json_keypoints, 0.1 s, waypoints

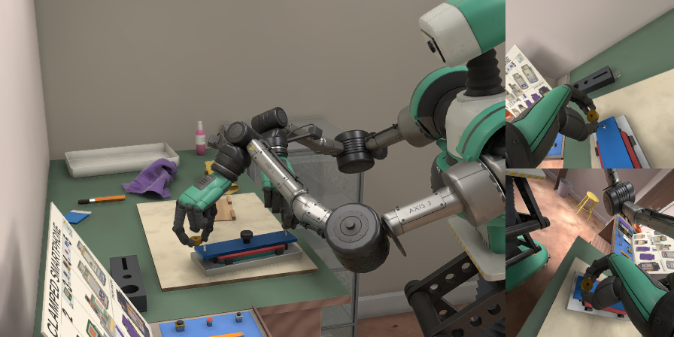R 434 -69 80, 0 0 -100, -23 97 0, 19, tips 15 30 124, 24 64 125, 7 64 124, -10 43 56, -22 42 51. L 618 32 83, 1 0 -100, -84 -54 -1, 19, tips 15 -31 124, 24 -65 125, 6 -64 124, -10 -43 56, -22 -42 51. Base. Camera 467 1238 599, 3 -96 -29, -100 -3 0
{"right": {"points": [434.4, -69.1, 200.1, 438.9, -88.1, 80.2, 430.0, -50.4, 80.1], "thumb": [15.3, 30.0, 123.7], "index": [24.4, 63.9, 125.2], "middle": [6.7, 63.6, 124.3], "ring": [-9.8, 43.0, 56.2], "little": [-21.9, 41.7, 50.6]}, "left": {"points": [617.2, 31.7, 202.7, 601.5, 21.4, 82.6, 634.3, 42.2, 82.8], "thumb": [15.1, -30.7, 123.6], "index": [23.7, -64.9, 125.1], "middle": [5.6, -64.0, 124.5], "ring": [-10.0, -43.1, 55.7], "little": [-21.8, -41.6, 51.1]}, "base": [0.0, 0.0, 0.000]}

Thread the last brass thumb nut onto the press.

{"right": {"points": [434.4, -68.5, 200.7, 437.3, -80.2, 80.7, 431.8, -56.9, 80.7], "thumb": [17.0, 43.4, 120.0], "index": [22.9, 55.7, 122.9], "middle": [6.3, 56.8, 121.6], "ring": [-10.0, 42.4, 56.0], "little": [-21.6, 41.7, 50.6]}, "left": {"points": [605.5, 16.9, 201.2, 596.3, 9.7, 81.2, 614.3, 25.8, 81.3], "thumb": [16.1, -45.1, 119.1], "index": [22.6, -57.8, 123.2], "middle": [5.5, -57.4, 122.1], "ring": [-10.1, -43.5, 55.4], "little": [-21.2, -40.6, 51.8]}, "base": [0.0, 0.1, 0.001]}
